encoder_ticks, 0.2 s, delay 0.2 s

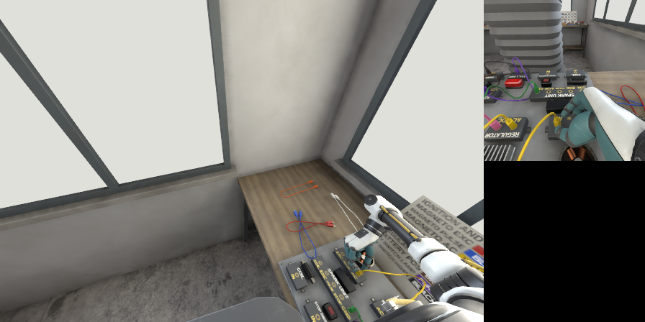R joints -5 59 70 100 -109 -78, 179 -499 63, -58 17 -80, 26 96 1, 8, tips 15 30 124, 15 64 125, 6 42 73, -10 40 64, -21 39 58. Torso joints 443. Base. Camera 84 -41 739, 75 -19 -63, -25 -97 -1
1991,2722,2846,3186,813,1158,8,15,30,124,15,64,125,6,42,73,-10,40,64,-21,39,58,443,0,0,2048

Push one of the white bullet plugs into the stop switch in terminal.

1993,2801,2868,3278,921,1173,8,15,30,124,15,64,125,6,43,74,-10,40,66,-21,39,59,443,0,0,2048
